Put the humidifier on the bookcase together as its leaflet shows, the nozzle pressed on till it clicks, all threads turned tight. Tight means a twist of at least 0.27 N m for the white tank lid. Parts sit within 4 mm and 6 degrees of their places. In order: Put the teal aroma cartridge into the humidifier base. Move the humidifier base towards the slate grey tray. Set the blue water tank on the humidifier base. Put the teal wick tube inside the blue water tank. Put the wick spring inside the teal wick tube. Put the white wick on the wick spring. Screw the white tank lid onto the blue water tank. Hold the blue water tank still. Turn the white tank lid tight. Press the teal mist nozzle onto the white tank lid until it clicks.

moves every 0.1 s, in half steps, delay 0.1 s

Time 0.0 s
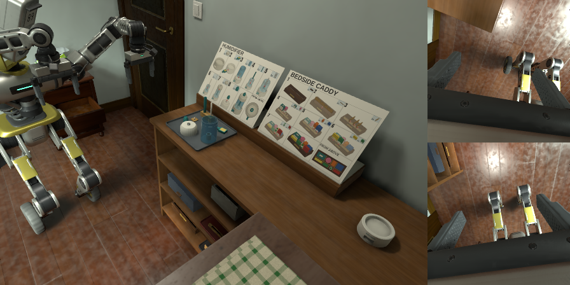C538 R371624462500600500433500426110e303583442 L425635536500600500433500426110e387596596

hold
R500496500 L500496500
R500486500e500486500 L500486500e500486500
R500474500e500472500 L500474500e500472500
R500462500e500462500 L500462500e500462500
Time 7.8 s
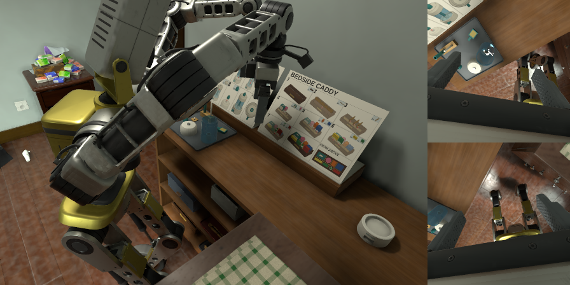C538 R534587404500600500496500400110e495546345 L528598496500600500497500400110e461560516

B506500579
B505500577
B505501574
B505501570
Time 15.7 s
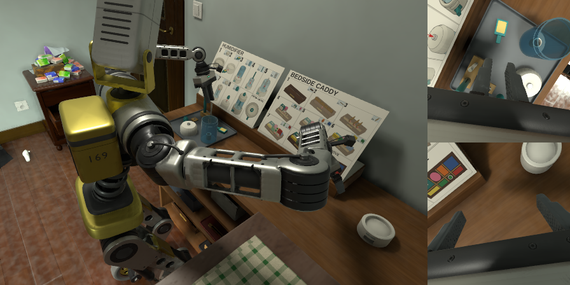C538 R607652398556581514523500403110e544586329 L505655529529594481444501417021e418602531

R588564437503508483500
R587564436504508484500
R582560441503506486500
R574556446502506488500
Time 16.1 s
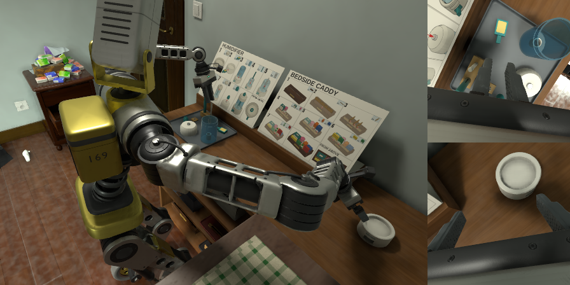C538 R623664386565575512518500402110e544594328 L505655529529594481444501417021e418602531

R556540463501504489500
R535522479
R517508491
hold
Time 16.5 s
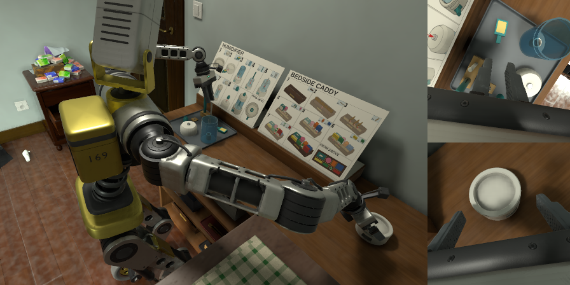C538 R634672378570571511516500401110e546601331 L505655529529594481444501417021e418602531

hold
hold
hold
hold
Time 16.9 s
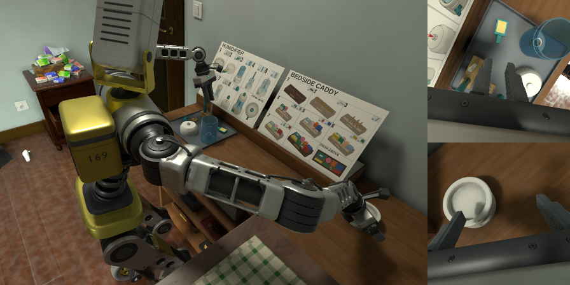C538 R634672378570571511516500401110e546601331 L505655529529594481444501417021e418602531

hold
R498500512500498500500 L504514498
R493498528500496500500 L510534494
R486498549500490500500 L520560489
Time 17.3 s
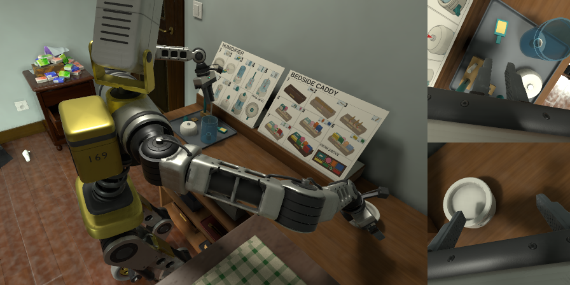C538 R634672380569571512517500402110e546601331 L506657528529594481444501417021e418602531

R482500564501486498500 L528582484499502502500
R494510559501488498500 L530592483e540524498
R509520544500492500500 L530588483
R522530526 L525574484
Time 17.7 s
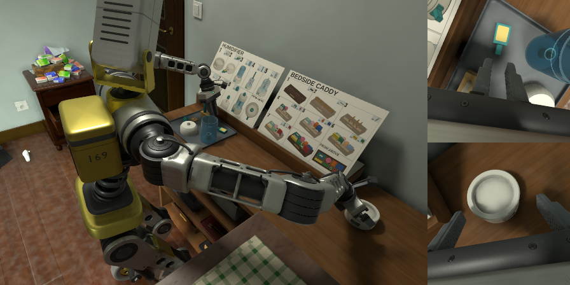C538 R632673392569570518526500403110e548601336 L512675525528594480443500418021e425607530

R532534513 L519562488
R536536509 L514544492
R535536508 L510530494
R526528508 L505514496
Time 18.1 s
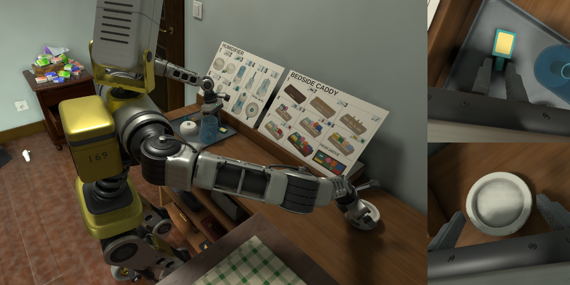C538 R639681395568571519526500404110e550606346 L516687522528594480443500418021e432613529

R518518505 L500504500
R510508503
hold
hold
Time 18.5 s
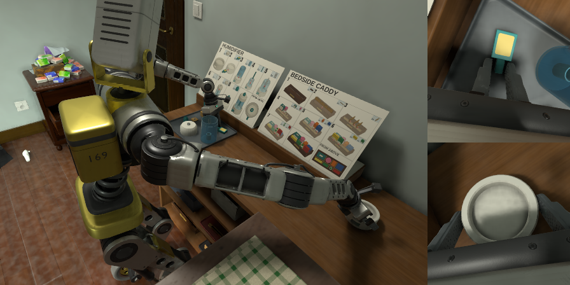C538 R642685396568571519526500404110e551611353 L516688522528594481443500418021e433613529

R500498500500500500485 L500500500500500500486
hold
R500500500
hold
R500500500500500500494 L500500500500500500496
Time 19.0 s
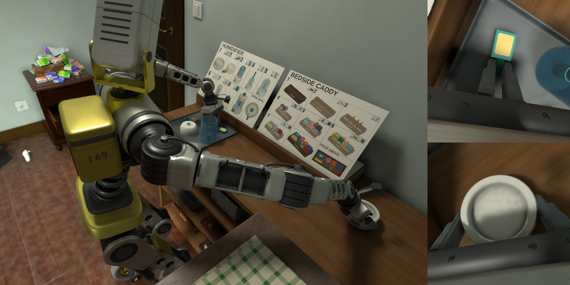C538 R642685396568571519526500404099e551611353 L516688522528594481443500418011e433613529

L500500500500500500504
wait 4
R497478498 L500480500
R489460491 L500454500
R465450469 L498418499
R436456455500502500500 L495392493e484456507
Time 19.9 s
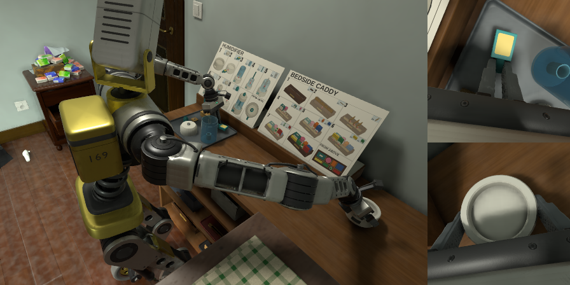C538 R640679395568571518526500404099e551608349 L516681522528594481443500417011e432612529

R417466469e472478404 L487382479500498500500e475454507
R405480501502502501500e475494431 L476392466500492500500e465462505
R407490539501502498500e489500471 L474424465500460500500e462468502
R412494570501502498500e504502509 L477456468499428502500
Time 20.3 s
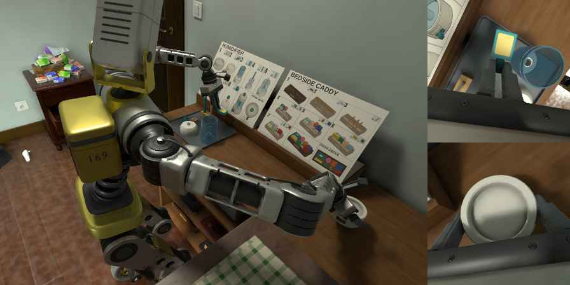C538 R621674391568571517525500403099e546602330 L513657517530594483449501414011e426603531

R414498582500502500500 L477474471497414501500
R414498582500504500500 L476482473498410499500
R411498581 L474486469498412499500
R408500586500502500500e518506565 L470488464498412499500
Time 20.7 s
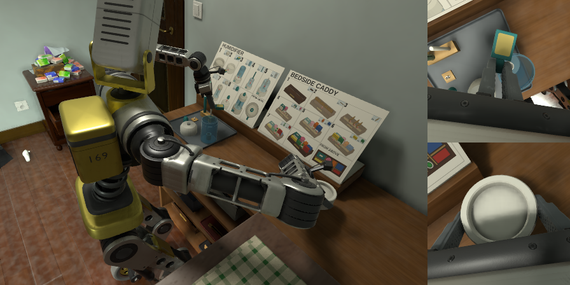C538 R600673411569570516522500402099e549603338 L507651509534594507519500402011e420599531

R407500587500502500500e518500582 L471492465500428500500
R405500586500504500500e514504589 L479498472500452500500
R405500586e508512596 L487500483497474501500
R405500586502502501500e500516601 L492500493497490501500
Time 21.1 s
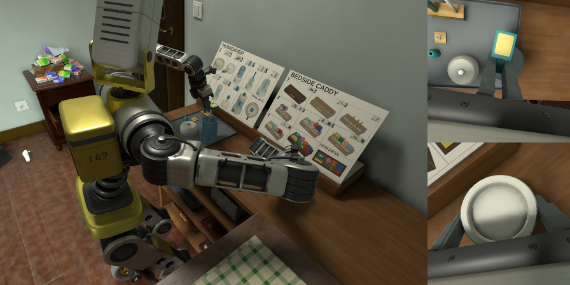C538 R579673430570570514520500402099e552605357 L502650503529594519555500417011e424598531

R407498587502502501500
R407498587500502500500
R407498587500502500500
R408500586500502500500
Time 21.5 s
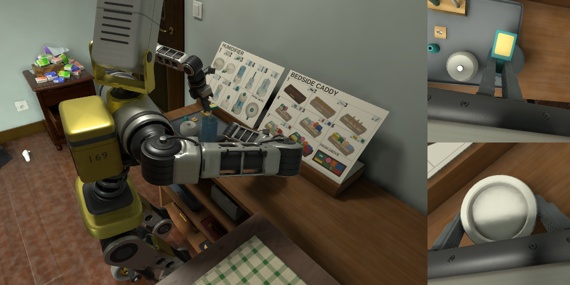C538 R561673447570571513518500402099e550608375 L502650503529594519556499417011e424598531

R419506574
R439518555
R461528536
R479536520
